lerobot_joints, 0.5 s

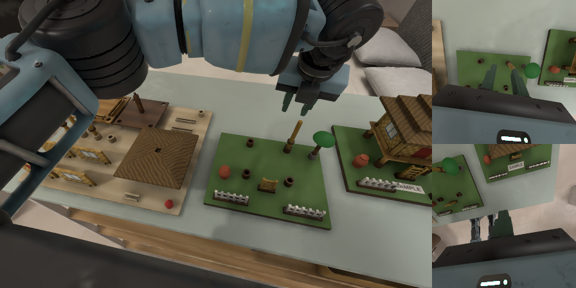R joints 13 130 27 111 128 -83 34, 421 -352 279, 0 -1 -100, -1 -100 1, 0. L joints 131 -4 -93 69 -92 84 -114, 565 -98 177, 28 -4 -96, -15 -99 0, 32. Torso joints 387. Base. Head 11 51. Camera 196 14 464, 62 13 -78, 20 -98 0
{"right_j1.pos": 13.0, "right_j2.pos": 129.7, "right_j3.pos": 27.2, "right_j4.pos": 110.8, "right_j5.pos": 127.9, "right_j6.pos": -83.3, "right_j7.pos": 34.1, "right_grip.pos": 0, "left_j1.pos": 130.8, "left_j2.pos": -4.5, "left_j3.pos": -93.3, "left_j4.pos": 69.1, "left_j5.pos": -92.1, "left_j6.pos": 83.6, "left_j7.pos": -114.4, "left_grip.pos": 29, "t1.pos": 387.2, "forward.pos": 0.0, "left.pos": 0.0, "turn_left.pos": 0.0, "pan.pos": 11.5, "tilt.pos": 51.1}

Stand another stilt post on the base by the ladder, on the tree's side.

{"right_j1.pos": 13.0, "right_j2.pos": 129.8, "right_j3.pos": 27.2, "right_j4.pos": 110.8, "right_j5.pos": 127.9, "right_j6.pos": -83.3, "right_j7.pos": 34.1, "right_grip.pos": 0, "left_j1.pos": 131.4, "left_j2.pos": 16.1, "left_j3.pos": -93.6, "left_j4.pos": 91.8, "left_j5.pos": -93.0, "left_j6.pos": 84.2, "left_j7.pos": -110.7, "left_grip.pos": 29, "t1.pos": 387.2, "forward.pos": 0.0, "left.pos": 0.2, "turn_left.pos": 0.0, "pan.pos": 11.5, "tilt.pos": 51.1}
